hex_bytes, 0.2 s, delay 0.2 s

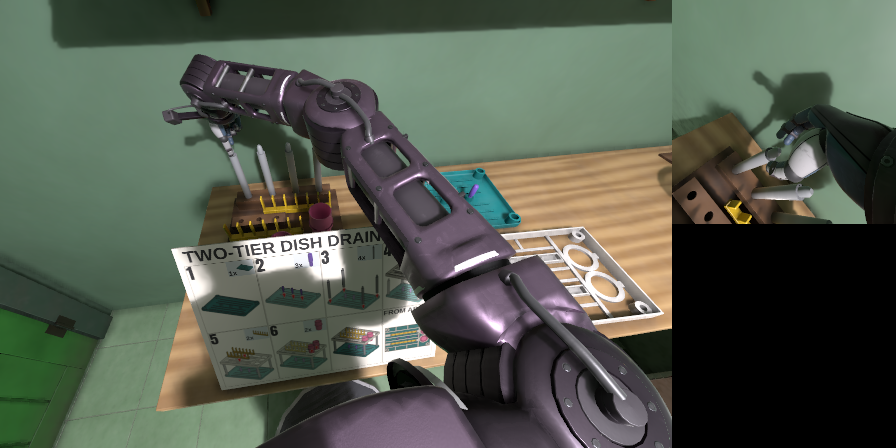R -261 349 518, 0 100 0, -38 0 92, 32, tips 13 17 104, 20 62 106, 5 62 106, -8 34 55, -18 33 50. Base. Camera 563, 0 78 62, 100 0 0

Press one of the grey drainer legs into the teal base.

8058069218008008009A1800800800800800800800800800800800800800800800800800800
